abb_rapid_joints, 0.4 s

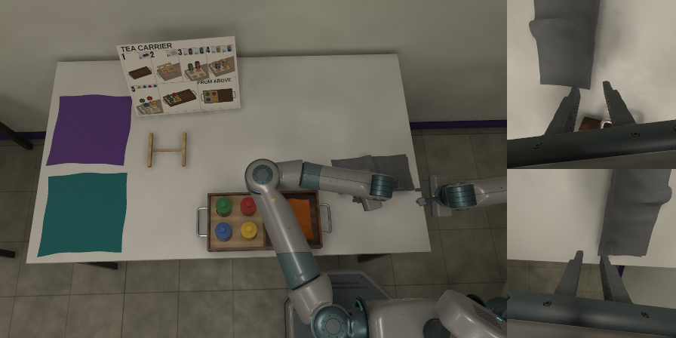R joints 102 41 -101 138 79 -83 6, 478 -160 91, 26 1 -97, 97 4 26, 31. L joints 92 27 -89 128 82 -94 27, 491 75 95, 20 3 -98, -94 -29 -20, 42. Torso joints 632. Base. Camera 141 436 1417, 32 0 -95, -1 -100 0
T_ROB_R: MoveAbsJ [101.9,41.0,-100.9,137.9,78.7,-82.7,5.5], vmax, fine, tool0;
T_ROB_R: g_MoveTo 30.5;
T_ROB_L: MoveAbsJ [92.3,27.0,-88.6,127.7,82.0,-94.3,27.1], vmax, fine, tool0;
T_ROB_L: g_MoveTo 41.7;
Set_torso [631.7];
Set_base [0.0,0.0,0.0];

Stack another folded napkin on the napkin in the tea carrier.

T_ROB_L: MoveAbsJ [91.4,24.2,-86.8,118.0,85.4,-94.6,38.6], vmax, fine, tool0;
T_ROB_L: g_MoveTo 41.6;
